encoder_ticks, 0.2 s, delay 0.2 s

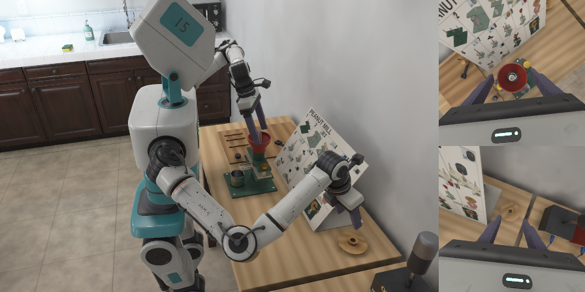R joints 61 49 -34 91 -113 97 5, 584 -327 165, 39 16 -91, 37 -93 -1, 60. L joints 115 32 -84 122 -80 87 69, 380 58 237, 30 -13 -95, -39 -92 0, 104. Torso joints 390. Base. Camera 171 -1033 924, 4 83 -56, 100 -7 -3
2746,2605,1658,3083,762,3150,2101,60,3354,2415,1089,3440,1141,3043,2836,104,390,0,0,2048

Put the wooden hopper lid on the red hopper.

2719,2531,1601,2979,695,3047,2056,60,3389,2464,1167,3343,1231,3121,2636,64,390,0,0,2048
